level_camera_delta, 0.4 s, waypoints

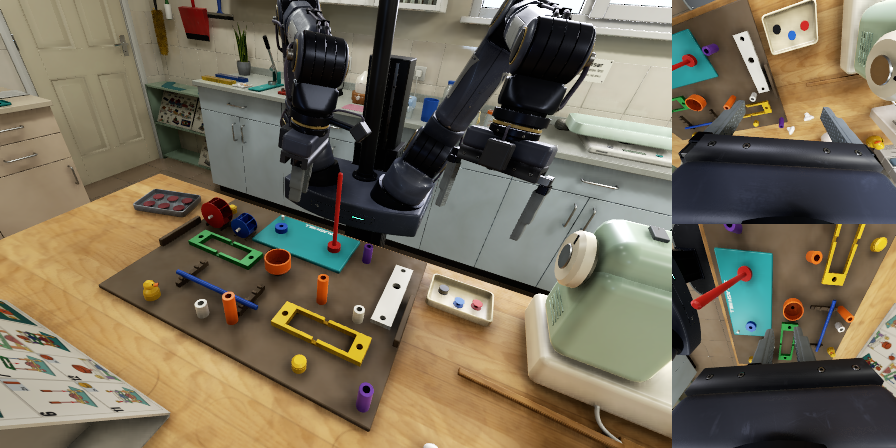R -49 280 521, -14 99 4, -27 0 -96, 28. L 237 239 407, -12 98 -13, 71 0 -70, 110. Base. Camera 491, 4 56 83, 100 -7 0

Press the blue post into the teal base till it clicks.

R443560451483509451500 L500500500 B500500500
